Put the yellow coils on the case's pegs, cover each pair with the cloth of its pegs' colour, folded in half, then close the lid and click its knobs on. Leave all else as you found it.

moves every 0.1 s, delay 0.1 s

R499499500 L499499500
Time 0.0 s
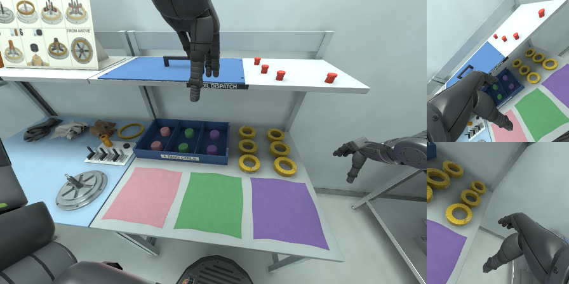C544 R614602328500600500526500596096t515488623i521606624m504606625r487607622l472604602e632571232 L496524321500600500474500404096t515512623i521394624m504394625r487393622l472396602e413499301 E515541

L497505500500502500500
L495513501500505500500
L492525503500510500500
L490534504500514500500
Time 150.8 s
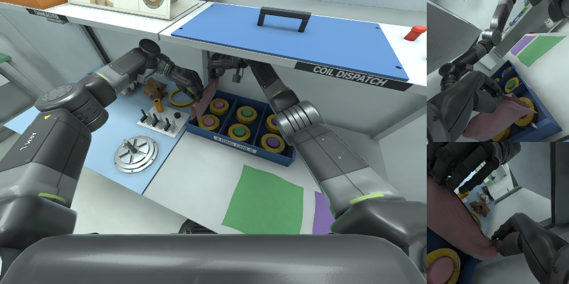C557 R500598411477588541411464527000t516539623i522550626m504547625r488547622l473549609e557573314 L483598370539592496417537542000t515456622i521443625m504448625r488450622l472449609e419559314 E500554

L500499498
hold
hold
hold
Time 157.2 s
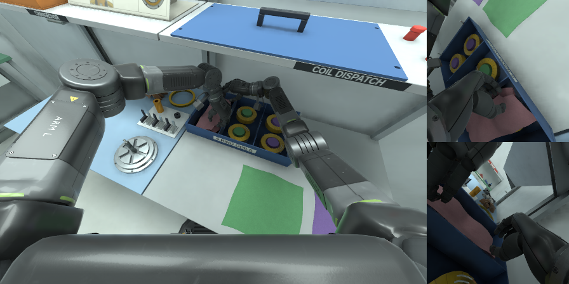C557 R520622402461585537417451525027t515526625i521568625m504567625r487568622l472570609e568591305 L502623361469592523414463534027t515474625i521432625m504432625r487432621l472430610e436548318 E500554

hold
R499498498
hold
hold
R499494493499500499500t500497500i500503500m500503500r500503500l500503500 L499495494499500500500t500503500i500498500m500498500r500497500l501497500
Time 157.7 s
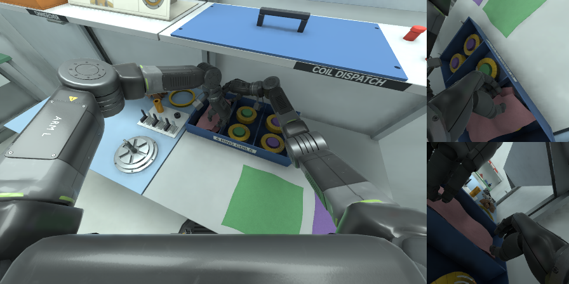C557 R519622402461585537417451525027t515526625i521568625m504567625r487568622l472570609e568591304 L502622361469592523414463534026t515474625i521432625m504432625r487432621l472430610e436548318 E500554

R499490488498500498500t500492500i500508500m500509500r500509500l500509500 L499491488498500499500t500508500i500492500m500492500r500492500l501491500
R500486480497500497500t500486500i500513500m500514500r500514500l500514500 L499486480498500498500t500514500i500487500m500487500r500487500l501488500
R501486474496500497500t500483500i500516500m500517500r500515500l500516500 L500486474498500497500t500517499i500483500m500483500r500484500l500484499
R500489466495500495500t500482500i500518500m500517500r500517500l500516498 L500488467498500496500t500518499i500482500m500482500r500482500l500485498e480490496
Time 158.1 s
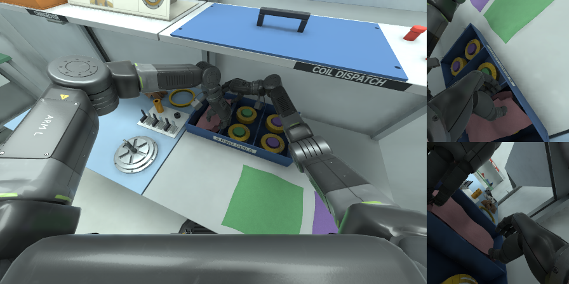C557 R520618395464587533415455527052t515513625i521580625m504581625r487581622l472584609e574595300 L502618354471593521413465535052t515486625i521420625m504420625r487419621l473417610e431546318 E500554

R500493461494500494500t500487500m500512500r500513500 L500493461497500495500t500514500i500487500m500487500r500487500l500488498e478491495
R500495458494501494500l500505498 L499496457496500495500t500508500
R500498457494501494500e526508482 L499498457496500495500
R500498457494500494500 L500499457496500495500
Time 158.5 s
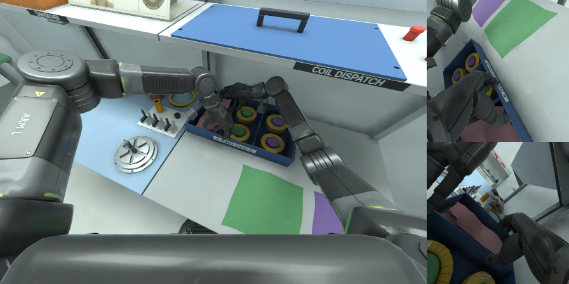C557 R520617379472592527412464532077t515500625i521593625m504593625r487594622l472594607e584600293 L502617339477596517411473537078t515499624i521407625m504407625r487407622l473407608e423543316 E500554

R500499456494500494500l500499501 L500499457496499495500l499498499
R500499456494500495500 L500499457496499495500e485498495
R500499457495500495500l500499500 L500499457496500496500
R500498458495500494500l500501500 L500499457497501496500
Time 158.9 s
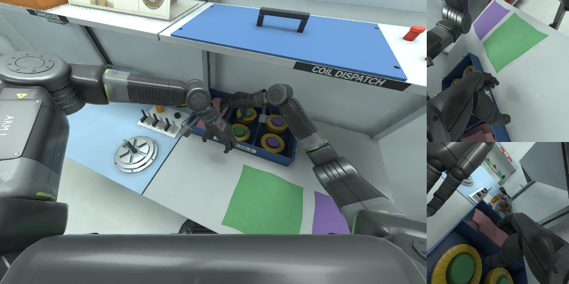C557 R520617362479596520410473534078t515500625i521593625m504593625r487594622l472593608e593602286 L502617322484598512409480537078t515500624i521407625m504407625r487407621l473408608e417542314 E500554

R500498458494500494500 L499499457497500496500
R500499458494500494500l500501500 L499499457496500495500e491499496
R500499457494501495500 L500499457496500495500
R500499457494501495500 L500499457497500495500
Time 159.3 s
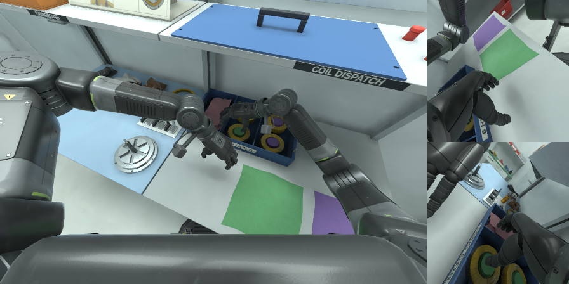C557 R521616347486598514408482536078t515500625i521593625m504593625r487594622l472595607e597602282 L502617307489599508409487538078t515500624i521407625m504407625r487407621l473408608e413542313 E500554

R501499458494500494500 L500500457497500496500
R500501458494500494500 L500502457496500496500
R500504458494500494500 L500504458496500495500
R500511459495500495500 L500510459497500496500e502510502
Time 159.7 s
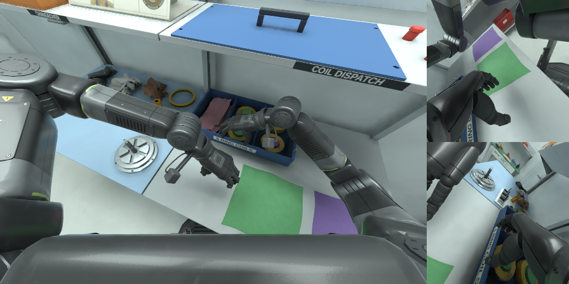C557 R521617329494600505408493538078t515500625i521593625m504593625r487594622l472594607e602602276 L502617288495600503408495539078t515500624i521407625m504407625r487407621l473408608e411544313 E500554

R500516462496500496500 L500516462498500497500
R500518468 L500518468498500498500
R501515476498500498500 L500516476
R500512483 L500512483499500499500
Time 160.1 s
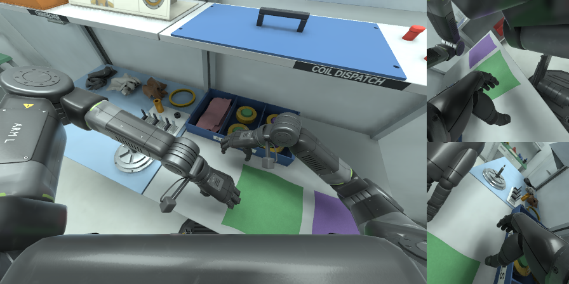C557 R521624316498600501408498538078t515500625i521593625m504593625r487594622l472594607e605604269 L503624276499600500408499539078t515500624i521407625m504407625r487407621l473408608e413551314 E500554

R499509488 L500509488
R499505494499500499500 L499504494500500499500
L499501497
hold
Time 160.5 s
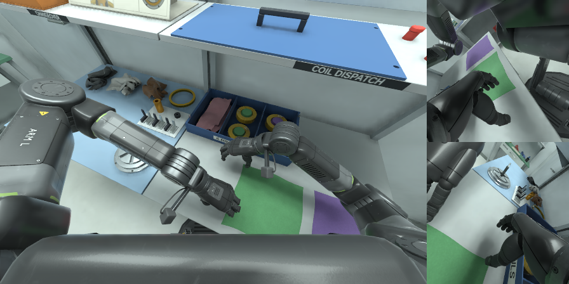C557 R521626313500600500408500538078t515500625i521593625m504593625r487594622l472594607e606605268 L503626272500600500408500539078t515500624i521407625m504407625r487407621l473408608e413555314 E500554

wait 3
L500500500
R500500501
L500501500
hold
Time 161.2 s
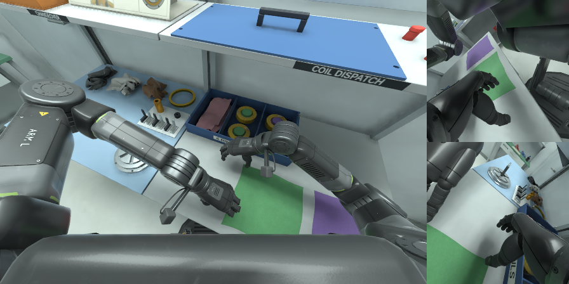C557 R521627313500600500408500538078t515500625i521593625m504593625r487594622l472594607e606605268 L503626272500600500408500539078t515500624i521407625m504407625r487407621l473408608e413556314 E500554

hold
L499499500
hold
B499496500
B494486499
B488472499
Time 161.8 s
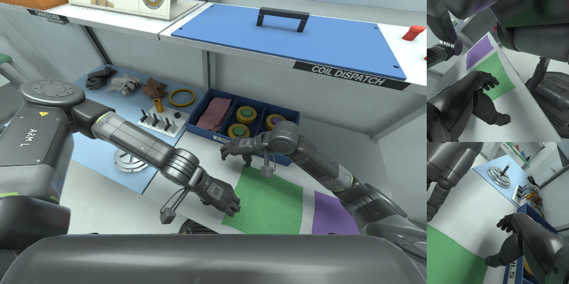C557 R522627313500600500408500538078t515500625i521593625m504593625r487594622l472594607e608605267 L503627272500600500408500539078t515500624i521407625m504407625r487407621l473408608e415556313 E500554

B483458498
B479449497
B477444496
B479448497
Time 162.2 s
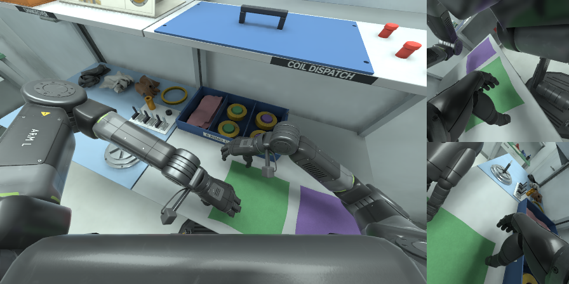C557 R522627313500600500408500538078t515500625i521593625m504593625r487594622l472594607e610605265 L503627272500600500408500539078t515500624i521407625m504407625r487407621l473408608e417556312 E500554

B482456498
B487468498
B493483499
hold
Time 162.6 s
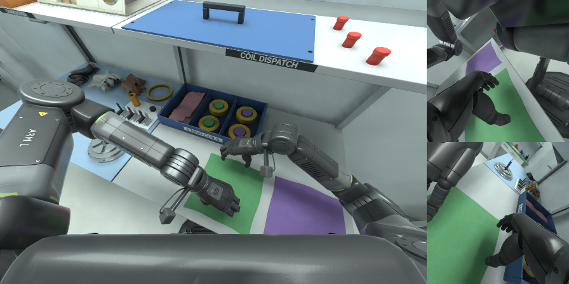C557 R520626313499600500408499538078t515500625i521593625m504593625r487594622l472594607e604605269 L501627273499600500408499539078t515500624i521407625m504407625r487407621l473408608e411556314 E500554

hold
hold
hold
hold
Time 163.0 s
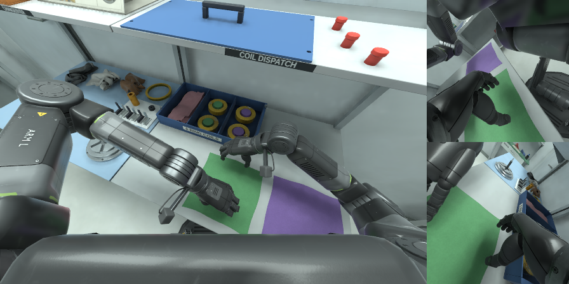C557 R522627313500600500408500538078t515500625i521593625m504593625r487594622l472594607e607605267 L503627272500600500408500539078t515500624i521407625m504407625r487407621l473408608e414556313 E500554

hold
hold
hold
R499500500 L499500500
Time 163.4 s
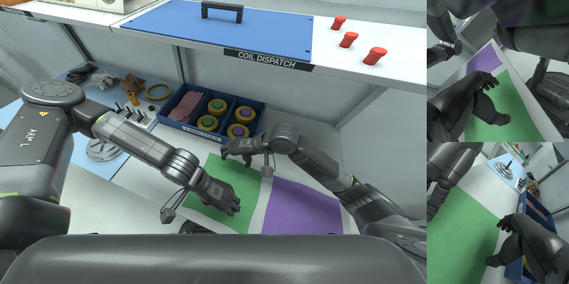C557 R521627313500600500408500538078t515500625i521593625m504593625r487594622l472594607e606605268 L503627273500600500408500539078t515500624i521407625m504407625r487407621l473408608e413556314 E500554

R499503500 L499503500
R500507499 L500507499
R500511499 L500511499500500499500
R500515499 L500515499
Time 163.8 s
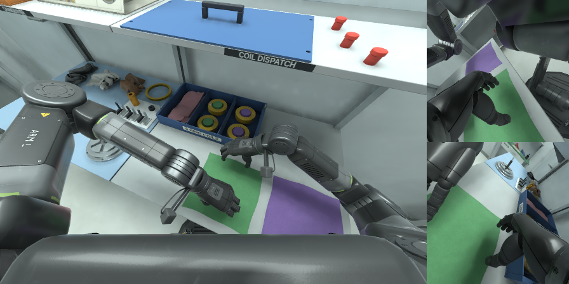C557 R521629313500600500408500538078t515500625i521593625m504593625r487594622l472594607e606605266 L503629272500600500408500539078t515500624i521407625m504407625r487407621l473408608e413558313 E500554

R500517499 L499517500
R500517499501500501500 L499517499
R500514500 L500514499
R500512500 L500511499
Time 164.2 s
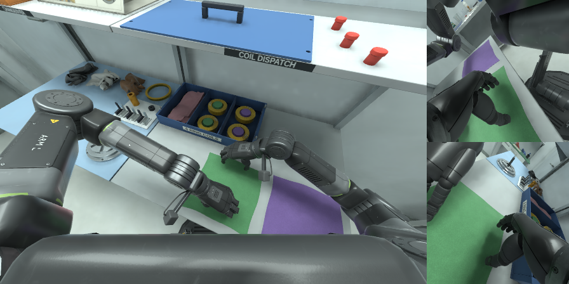C557 R522635313499600500408499538078t515500625i521593625m504593625r487594622l472594607e607607263 L503635272500600500408500539078t515500624i521407625m504407625r487407621l473408608e413563312 E500554

R500509500 L500509500
R499507499 L499507500
R499505500 L500505500
R499503500 L500503500
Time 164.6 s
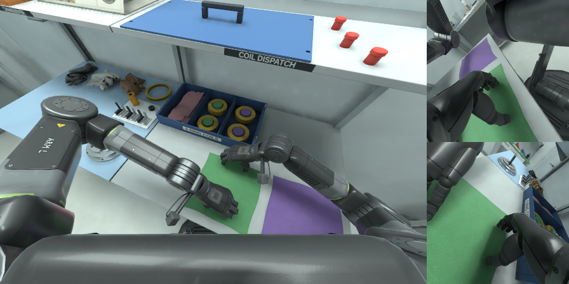C557 R522639313499600501408499538078t515500625i521593625m504593625r487594622l472594607e606607262 L503639272501600500408501539078t515500624i521407625m504407625r487407621l473408608e413566312 E500554

L500502500
R500501500 L499501500
hold
hold
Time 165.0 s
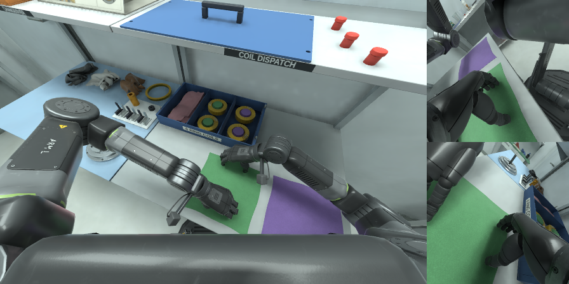C557 R522640313499600501408499538078t515500625i521593625m504593625r487594622l472594607e606608261 L503640272501600500408501539078t515500624i521407625m504407625r487407621l473408608e413566312 E500554

hold
Rt501506500i500492500m500493500r500493500l500494502
Rt501510500i500491500m500491500r500491500l499495502
Rl500495501
Rl500497500
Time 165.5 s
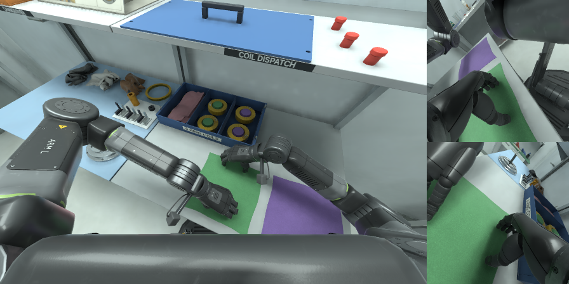C557 R522640313499600501408499538068t516504625i521585625m504587625r487587622l472590609e606608261 L503640272501600500408501539078t515500624i521407625m504407625r487407621l473408608e413566312 E500554

hold
Rl500499500
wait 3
Lt501490500i500509500m500509500r500509500l499500500
hold
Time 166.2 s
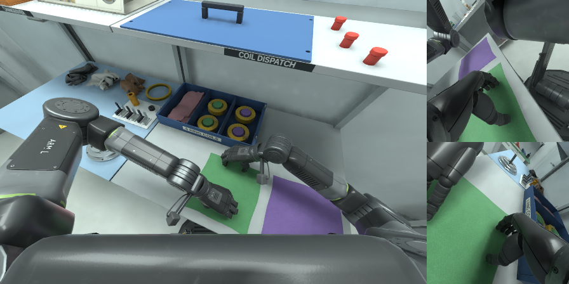C557 R522640313499600501408499538064t516506624i521584625m504585625r487585622l473587609e606608261 L503640272501600500408501539075t515498624i521409625m504407625r487408622l473409608e413566312 E500554

hold
Lt501496500
hold
Ll499498499
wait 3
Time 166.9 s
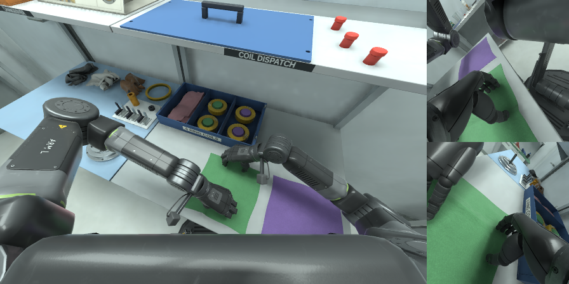C557 R522640313499600501408499538064t516506624i521584625m504585625r487585622l473587609e606608261 L503640272501600500408501539062t516491624i521415625m504413625r487415622l472412610e413566312 E500554

L499501500499500499500
R499501499500501501500
hold
R499501500500500501500 L500501500500500499500
R499501500
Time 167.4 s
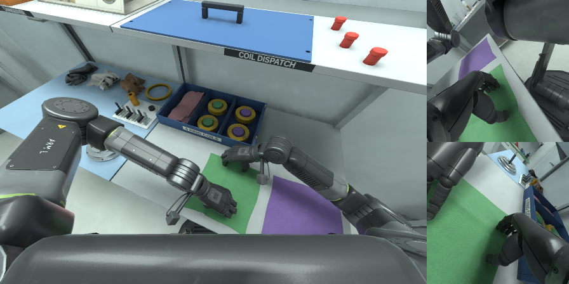C557 R522640313499600501408499539063t515506624i521584625m504584625r487585622l473587609e606608261 L503640272501600499408501539061t516491624i521416625m504415625r487415622l472412610e413566312 E500554

hold
hold
Rt502515500i500492500m500492500r500492500l500494500
hold
Rl500494500
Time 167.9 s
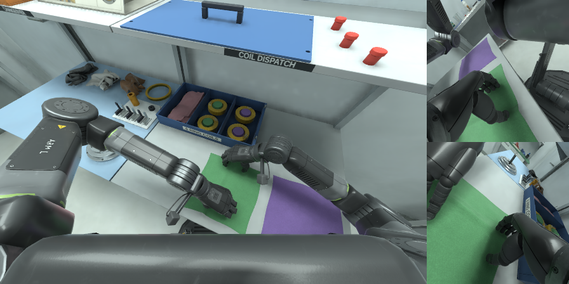C557 R522640313499600500408499539055t516509625i521578625m504579625r487579622l473582609e607608261 L503640273501600500408502539061t516491624i521416625m504415625r487415622l472412610e412566312 E500554

hold
L499501500
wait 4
Lt502488500i500508500m500508500r500508500l497496499
hold
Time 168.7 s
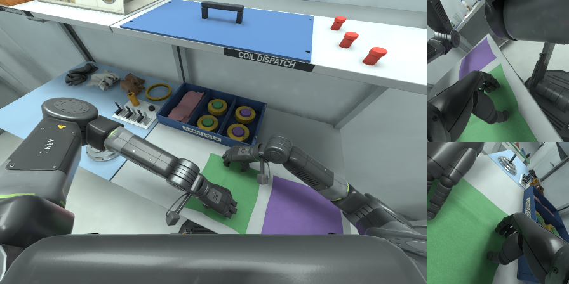C557 R522640313499600500408499539050t516512625i521576625m504577625r487577622l473580609e606607261 L503640273501600500408501539059t516491624i521417625m504417625r487417622l472412609e412566312 E500554

hold
Ll499500500
Ll500501500
hold
Ll501503500
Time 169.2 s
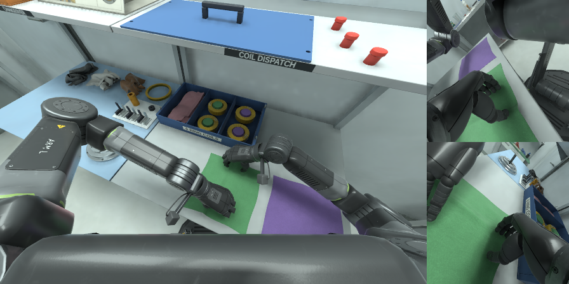C557 R522640313499600500408499539050t516512625i521576625m504576625r487577622l473580609e607608261 L503640273501600500408501539050t516489625i521423625m504423625r487423622l469410609e412566312 E500554

Ll502505501
Ll502506501
Ll502507500
hold
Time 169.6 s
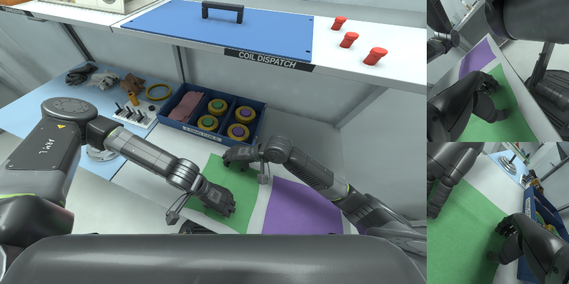C557 R522640313499600500408499539050t516512625i521576625m504576625r487577622l473580609e607608261 L503640273501600500408501539050t516488625i521423625m504423625r487423622l471415610e412566312 E500554

Ll501504499
hold
R498501500 Ll500501500
R498500500500500500500 L501501499500500500500
L501500499
hold
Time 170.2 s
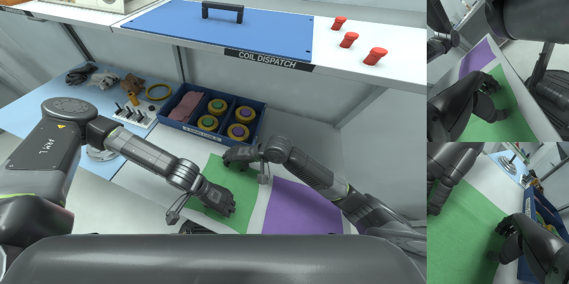C557 R522640313500600500408500539046t517516625i521576625m504576625r487577622l473580609e606608262 L503640273500600500408500539047t517485625i521424625m504423625r487423622l472421609e413566312 E500554

hold
hold
Rt501509500i500493500m500492500r500493500l500493500
Ri500492500r500492500l500492500
hold
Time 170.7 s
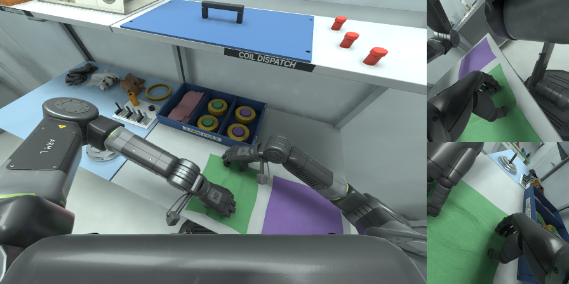C557 R522639313499600500408499539040t517518625i521573625m504573625r487574622l473576609e606608261 L503640272501600500408501539043t517482624i521424625m504423625r487423622l472421609e413566312 E500554

hold
hold
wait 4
Lt501492500i500507500m500508500r500508500l500508500
hold
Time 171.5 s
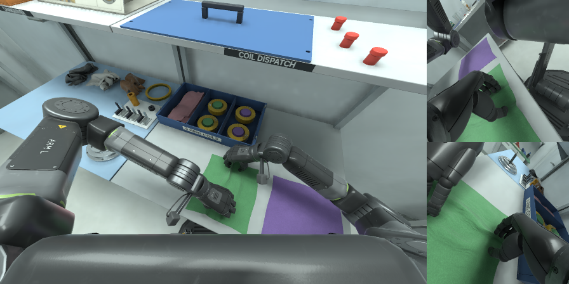C557 R522639313499600500408499539033t517521625i521569625m504569625r487569622l473572609e606608262 L503640272501600500408501539042t517482624i521425625m504425625r487425622l472422609e413566312 E500554

hold
hold
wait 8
Rt502512499i500492500m500492500r500492500l500492500
hold
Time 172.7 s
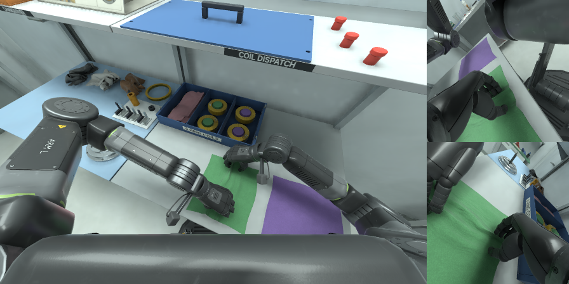C557 R522639313499600500408499539032t517521625i521568625m504568625r487569622l473572609e606608262 L503639272501600500408501539033t517479625i521431625m504431625r487431622l472429609e413566312 E500554

hold
hold
hold
hold
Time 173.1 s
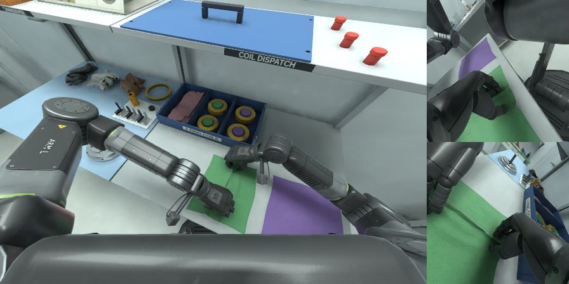C557 R522639313499600500408499539018t519528625i521561625m504561625r487562622l473564609e606608262 L503639272501600500408501539032t517478625i521431625m504431625r487431622l472429609e413566312 E500554

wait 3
Lt501489500i500509500m500508500r500507500l500508500
hold
Li500507500r500506500
hold
hold
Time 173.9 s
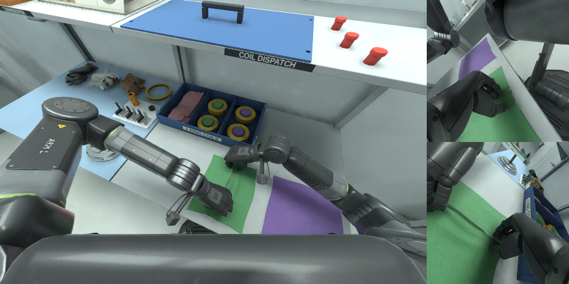C557 R522639313499600500408499539018t519528625i521561625m504561625r487562622l473564609e606608261 L503639272501600500408501539021t518474626i521439625m504439625r487438622l472436609e413566312 E500554

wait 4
Rt496503499i500495500m500495500r500494500l500495500 Lt497492498i500505500m500505500r500505500l500505500
hold
Ri500494500m500495500r500494500l500495500 Li500506500m500505500r500505500l500505500
Ri500494500m500494500r500494500l500495500 Lt499496499i500506500m500505500r500505500l501505500
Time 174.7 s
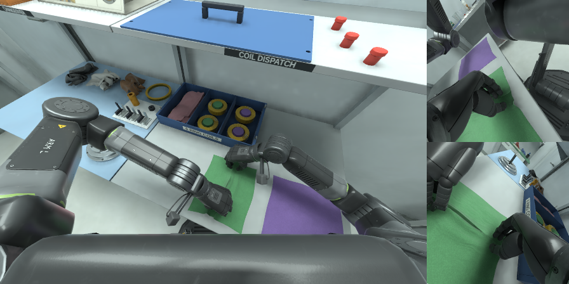C557 R522639313499600500408499539014t516529625i521558626m504559626r487557622l473560609e606608262 L503639272501600500408501539014t516471625i521442626m504442625r487442622l472440609e413566312 E500554

Ri500494500m500493500r500494500l500495500 Lt500499500i500507500m500505500r500505500l500505500
Ri500492499m500498499r500494499l500495500 Li500508499m500506500r500505500l500505500
Rt500503499m500496498r500495499l500494500 Li500508498m500507499r500506500l500505500
Rt502524492i499487494m501491495l500494500 Lm500507499r500506500l500505500
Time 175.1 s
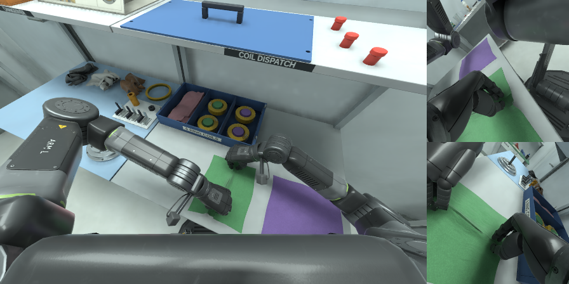C557 R521639313498600501408498539010t515530625i521552626m503556627r487550622l473555609e606608262 L503639272502600500408502539007t515468625i521447626m504446626r487447622l472446609e413566312 E500554

Rt505542479i498478488m501485493 Lt501488497i499507498m501504498
Rt508551467i497471482m502483491 Lt504466486i498517492m501509495
Lt508451470i496526484m502514491
Ri496469482m502489494 Lt510448464i496531481m501516490
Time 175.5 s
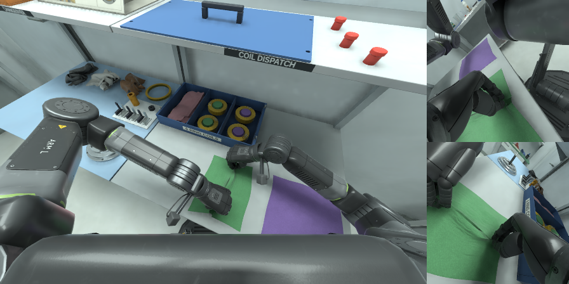C557 R521639313499600500408499539000t516542622i521550625m503547622r487547621l473549609e606608261 L503639272502600500408502539000t514464624i521451625m504449626r487453622l472451609e413566312 E500554

Rt508542469i496468481m502489495 Lt510451465
Ri495467481 Lt510462471i496525483
Rt508543469i495467480m501488494 Lt510462471m501515492
hold
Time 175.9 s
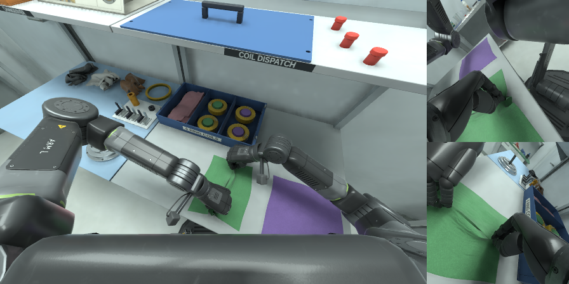C557 R521639313499600500408499539000t516543621i522550626m505546624r487547621l473549609e606608261 L503639272501600500408501539000t513452620i521457623m504451624r487453622l472451609e413566312 E500554

Rt507544468m501486492 Li496524484
hold
Rm501486491
hold
R500500501
R500498501 L499499499
R500496500 L499497499
R500494500 L499495500499500500500m501516492
